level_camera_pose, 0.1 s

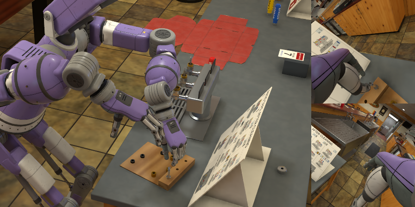R -15 787 1017, 13 99 3, 98 -12 -18, 96, tips 15 -12 123, 21 106 124, 4 106 125, -13 107 122. L 92 1104 1299, 1 100 0, -57 0 82, 12, tips 15 -28 125, 15 -66 125, 7 -44 74, -10 -40 66. Base. Camera 1212, 2 56 83, 100 -4 0
R496697504513599503598488482096t500500500i500500500m500500500r500500500 L523776575501600500443500582012t500500500i500500500m500500500r500500500 B500500500

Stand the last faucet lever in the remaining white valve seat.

L523779575500600500443500582012t500501500i500499500
